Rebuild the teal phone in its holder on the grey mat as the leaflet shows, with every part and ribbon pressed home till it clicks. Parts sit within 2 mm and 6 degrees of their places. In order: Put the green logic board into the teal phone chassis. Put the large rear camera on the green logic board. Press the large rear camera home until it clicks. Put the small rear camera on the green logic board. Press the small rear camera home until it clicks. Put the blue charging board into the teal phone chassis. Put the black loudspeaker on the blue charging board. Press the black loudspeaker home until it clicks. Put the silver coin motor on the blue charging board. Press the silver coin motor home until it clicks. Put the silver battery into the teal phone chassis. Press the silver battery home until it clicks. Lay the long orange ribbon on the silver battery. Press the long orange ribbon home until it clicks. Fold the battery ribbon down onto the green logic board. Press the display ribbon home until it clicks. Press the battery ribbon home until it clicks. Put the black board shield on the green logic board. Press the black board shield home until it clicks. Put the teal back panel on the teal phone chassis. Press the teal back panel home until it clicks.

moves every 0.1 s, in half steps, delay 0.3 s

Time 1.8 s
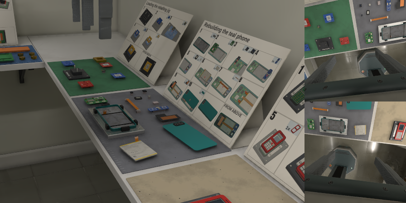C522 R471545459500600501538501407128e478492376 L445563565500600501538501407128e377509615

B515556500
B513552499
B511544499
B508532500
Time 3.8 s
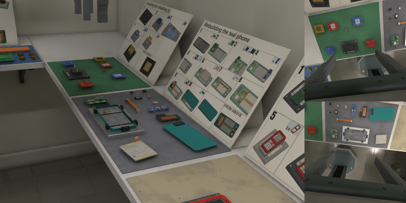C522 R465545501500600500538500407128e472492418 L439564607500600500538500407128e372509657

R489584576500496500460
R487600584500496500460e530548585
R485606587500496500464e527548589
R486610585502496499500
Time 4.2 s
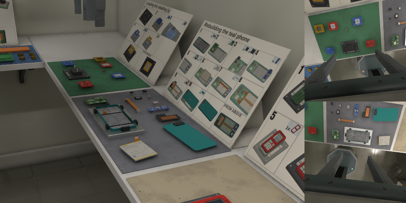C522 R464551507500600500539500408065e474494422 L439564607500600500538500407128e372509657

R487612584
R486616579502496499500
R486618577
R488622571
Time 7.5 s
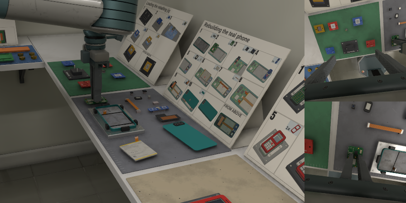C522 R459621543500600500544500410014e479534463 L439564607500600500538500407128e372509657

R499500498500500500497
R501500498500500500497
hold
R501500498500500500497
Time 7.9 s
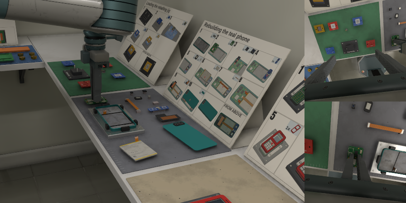C522 R459621543500600500544500410010e479534463 L439564607500600500538500407128e372509657

hold
hold
hold
hold
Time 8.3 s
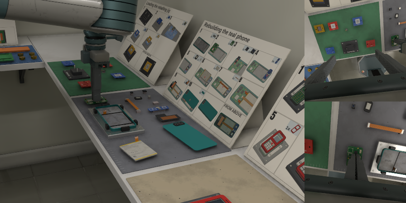C522 R459621543500600500544500410002e479534463 L439564607500600500538500407128e372509657

R499480498
R502460492
R515444469501502498500
R532446440
R546462413500504500500
R554478399
R553492401499504502500
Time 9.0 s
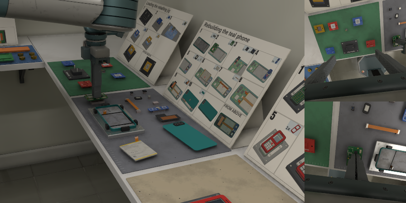C522 R460616542500600500543500410002e480532461 L439564607500600500538500407128e372509657

R547500414
R532510438
R517516461
R507516481
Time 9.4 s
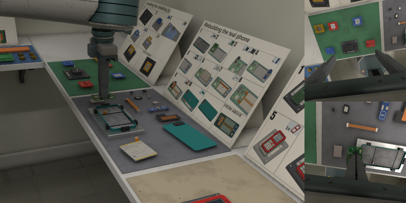C522 R468612528500600500542500409002e481528445 L439564607500600500538500407128e372509657

hold
hold
hold
R499498498
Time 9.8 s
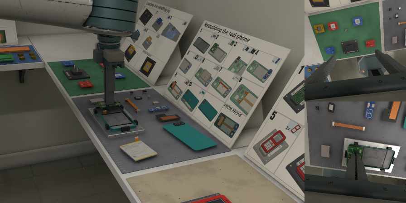C522 R473614520500600500541500409002e480529437 L439564607500600500538500407128e372509657

hold
R499500498501504498500e500498506
R499504498501510498500e500500506
R498510499501510498500
R498514499500508500500
R498514499
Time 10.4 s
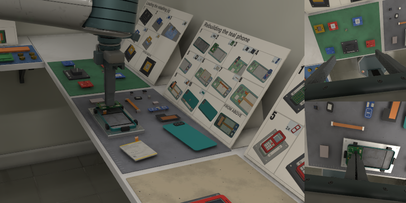C522 R473614520500600500541500409002e480529437 L439564607500600500538500407128e372509657

R499514498
R499510498
R498508499
R498506499
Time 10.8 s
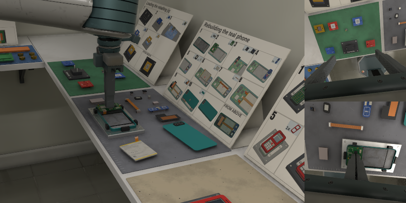C522 R473617520500600500536500407002e480530437 L439564607500600500538500407128e372509657

R498508499
R498512499
R499514498
R499518498
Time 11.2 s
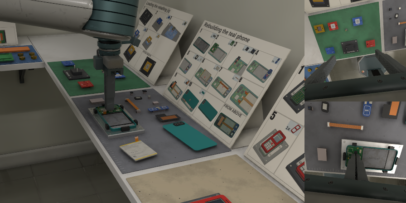C522 R473618520500600500536500407002e480531437 L439564607500600500538500407128e372509657

R499520498
R499522498
hold
hold
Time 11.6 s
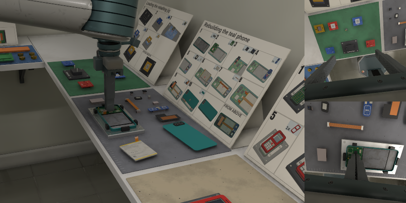C522 R473619520500600500536500407002e480532437 L439564607500600500538500407128e372509657

R499508498
R499500498500500500512
R499498498
R496498499
hold
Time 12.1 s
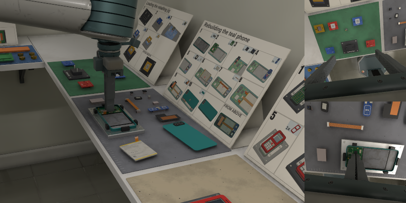C522 R473619520500600500536500407002e480532438 L439564607500600500538500407128e372509657

hold
hold
hold
hold
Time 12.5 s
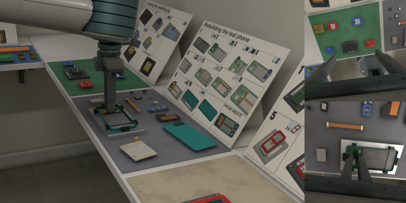C522 R473619520500600500536500407014e480532437 L440564607500600500538500407128e372509657

R503476505
R510458517500500500507
R527452551500498500500
R544464585
R560480611500496500500
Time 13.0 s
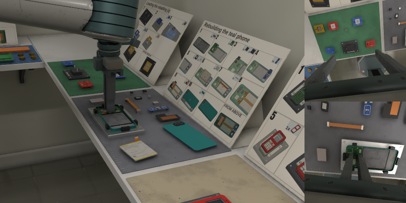C522 R473619520500600500536500407014e480532437 L439564607500600500538500407128e372509657

R567490623
R568496627
R568498627501496498500
R568498627
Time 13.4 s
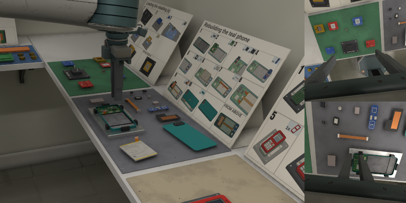C522 R479612531500600500537500407021e481529448 L439564607500600500538500407128e372509657

R567500623
R560508611502498499500
R551518591503498497500
R535528560
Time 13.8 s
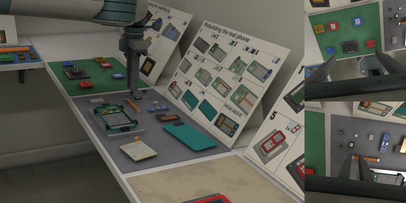C522 R490612552499600499539500408021e479530469 L439564607500600500538500407128e372509657

R520532533
R509524511
R504514501501500498500
hold
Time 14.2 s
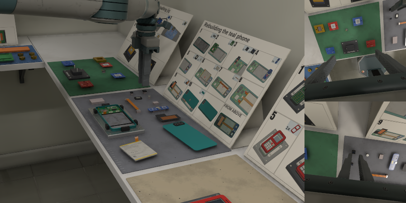C522 R499614568499600500540500408021e473533488 L439564608500600500538500407128e372509657

hold
R499498498
hold
R499500496
